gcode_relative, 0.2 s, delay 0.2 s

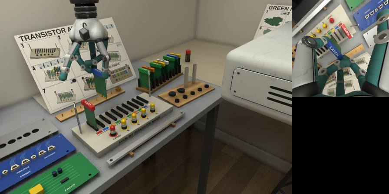R 583 195 190, -7 8 -99, 100 2 -7, 38, tips 0 -60 148, 111 -36 130, 6 8 142, -6 8 143, 16 5 117. Base. Camera 29 490 441, 64 -58 -50, -69 -72 -4

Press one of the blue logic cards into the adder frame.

G91 G1 X-0.7 Y3.2 Z-13.3 A0.0 B0.0 C0.0 S22.7
